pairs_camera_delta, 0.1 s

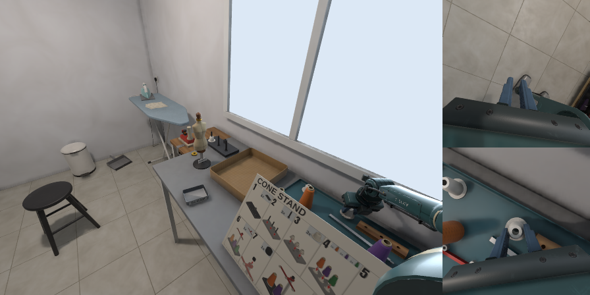R 532 261 733, 9 63 77, 98 9 -19, 31. L -344 917 342, -6 73 68, 66 -48 58, 15. Base. Camera 1450, 0 -86 -51

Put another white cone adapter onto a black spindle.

R: position x=-12 y=-31 z=-14 rotation rx=+0.0 ry=-6.1 rz=-3.6 grip=-5 | base forward=+0 left=+0 turn_left=+0.0
